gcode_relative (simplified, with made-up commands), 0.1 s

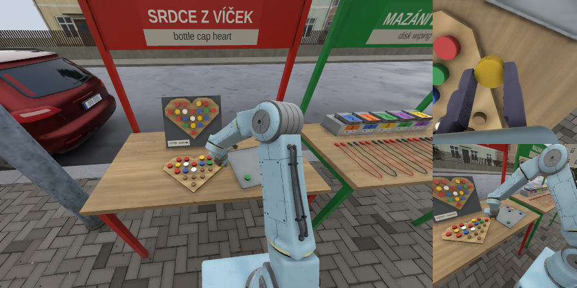R 573 76 77, 22 -26 -94, -73 -68 2, 30. Base. Camera 26 176 658, 78 -8 -62, -10 -100 0

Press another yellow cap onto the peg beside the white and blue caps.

G91 G1 X3.4 Y22.3 Z-0.2 A0.0 B0.0 C0.0 S1.3
